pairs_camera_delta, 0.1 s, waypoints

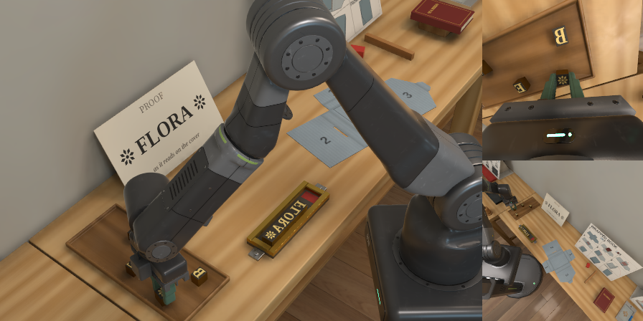R -135 228 1194, 1 73 69, 60 54 -59, 23. Camera 1830, -1 -73 -68

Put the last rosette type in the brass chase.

position x=+13 y=-35 z=-17 rotation rx=+0.0 ry=-0.2 rz=+0.0 grip=-10
